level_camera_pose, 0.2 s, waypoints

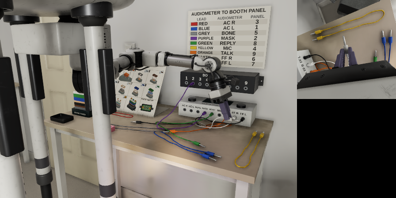R 323 331 954, 29 93 -22, -62 0 -78, 12. Base. Camera 438, 0 26 97, 100 1 0
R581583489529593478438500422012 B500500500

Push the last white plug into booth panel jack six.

R581577497535593488468500405000
